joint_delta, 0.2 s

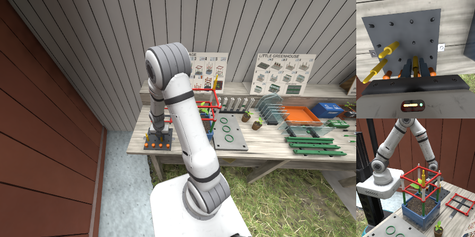R joints -14 31 127 0 22 35, 455 97 44, -1 -1 -100, -35 -94 1, 21. Torso joints 465. Base. Head -18 48. Camera -1 126 735, 64 -21 -74, -31 -95 0

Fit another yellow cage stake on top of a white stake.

R500500500500500500479 E501500
